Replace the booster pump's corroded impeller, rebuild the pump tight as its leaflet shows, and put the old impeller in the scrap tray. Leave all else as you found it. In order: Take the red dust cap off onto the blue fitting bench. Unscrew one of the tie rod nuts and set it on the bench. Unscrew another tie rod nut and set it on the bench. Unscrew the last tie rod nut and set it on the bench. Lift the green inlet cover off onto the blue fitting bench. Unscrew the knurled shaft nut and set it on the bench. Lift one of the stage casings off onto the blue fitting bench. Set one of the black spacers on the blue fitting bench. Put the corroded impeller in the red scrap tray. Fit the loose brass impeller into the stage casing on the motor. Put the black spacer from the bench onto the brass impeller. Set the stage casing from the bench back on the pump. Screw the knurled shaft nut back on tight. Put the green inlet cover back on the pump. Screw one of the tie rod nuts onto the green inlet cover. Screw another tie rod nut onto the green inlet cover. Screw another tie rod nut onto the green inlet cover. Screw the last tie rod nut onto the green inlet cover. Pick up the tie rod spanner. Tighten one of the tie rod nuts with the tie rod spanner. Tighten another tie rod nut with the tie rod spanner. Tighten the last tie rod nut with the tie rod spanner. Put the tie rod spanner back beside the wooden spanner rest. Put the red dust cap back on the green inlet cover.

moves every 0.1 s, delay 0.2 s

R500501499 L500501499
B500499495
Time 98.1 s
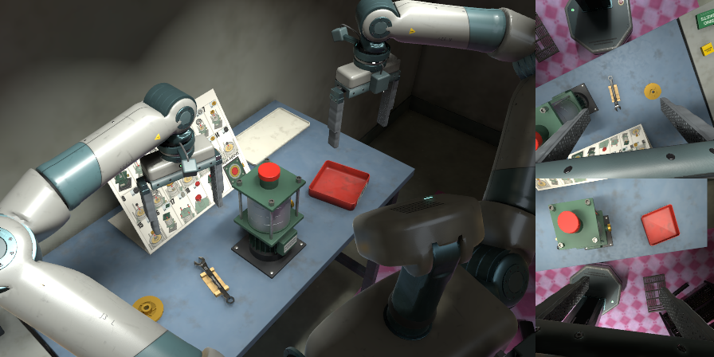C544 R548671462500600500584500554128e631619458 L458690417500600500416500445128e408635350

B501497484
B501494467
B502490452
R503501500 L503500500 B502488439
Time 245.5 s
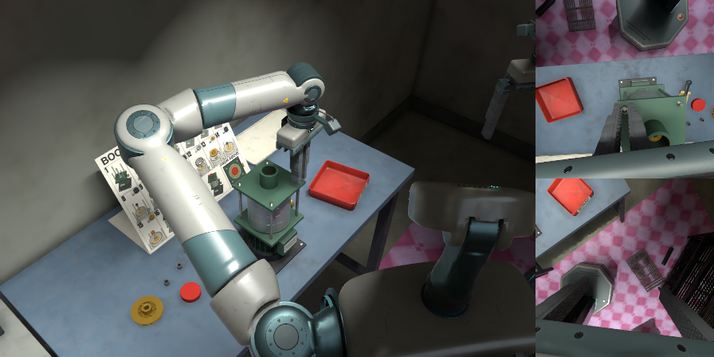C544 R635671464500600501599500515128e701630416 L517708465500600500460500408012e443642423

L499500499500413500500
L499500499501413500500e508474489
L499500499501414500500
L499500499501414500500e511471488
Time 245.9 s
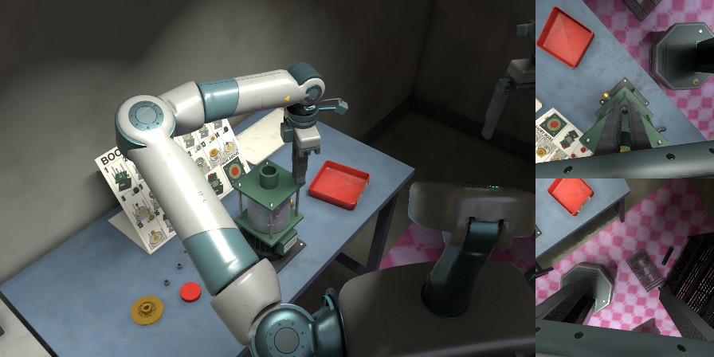C544 R635671464500600501599500515128e701630416 L517708464500600500547500412012e445635421

L499500499500414500500
L499500500500413500500e514470488
L499500500500413500500
L499500500501413500500
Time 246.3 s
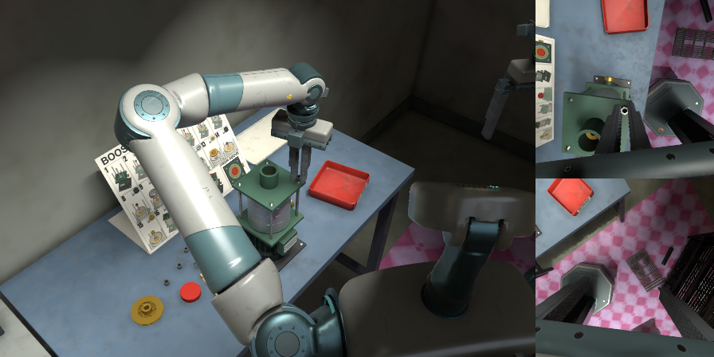C544 R635671464500600501599500515128e701630416 L517708464500600500600500492012e448627417

L499500500501414500500e520468486
L499500500501415500500
L499500500500423500500
L499500499500434500500e512484493
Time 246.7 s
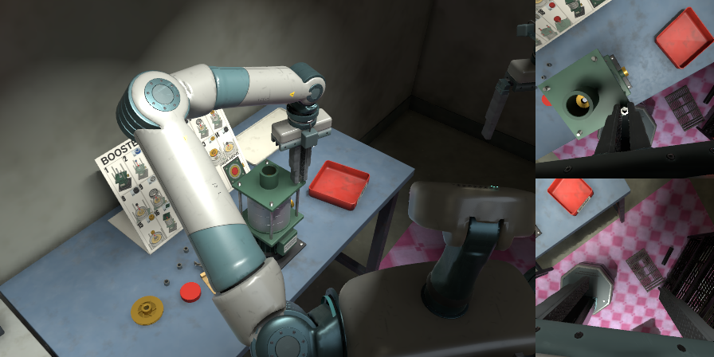C544 R635671464500600501599500515128e701630416 L517708464500600500576500565012e453618413

L499500499500454500500e504496498
L499499499e497504501
L499497499e496505502
L499495499e497503500
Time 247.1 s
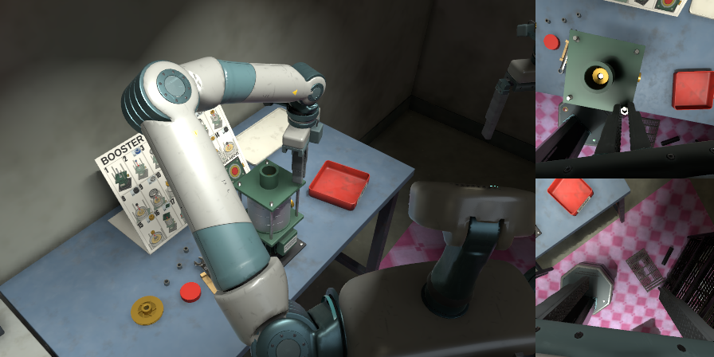C544 R635671464500600501599500515128e701630416 L517708465500600500528500596012e455615412

L499495499e499500500
hold
hold
hold
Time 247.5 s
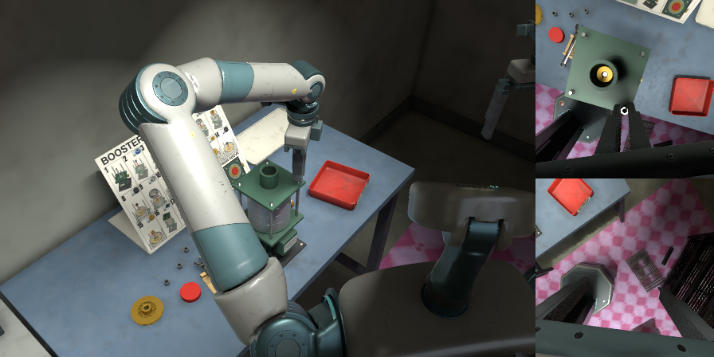C544 R635671464500600501599500515128e701630416 L517706465500600500525500597012e455615412

hold
hold
hold
L499501498
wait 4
